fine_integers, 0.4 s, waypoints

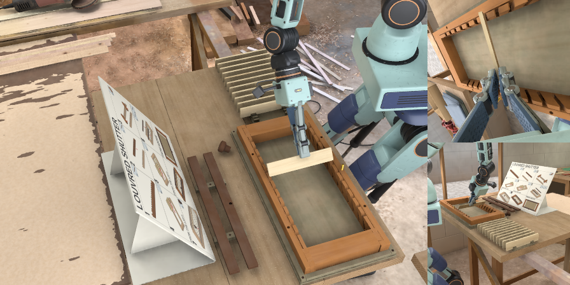R 302 258 82, -16 62 -77, 19 -74 -64, 4. Camera 548 1135 1056, -2 -69 -73, -100 5 -2
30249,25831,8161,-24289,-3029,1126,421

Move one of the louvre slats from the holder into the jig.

30179,26299,7247,-24340,-2993,995,38
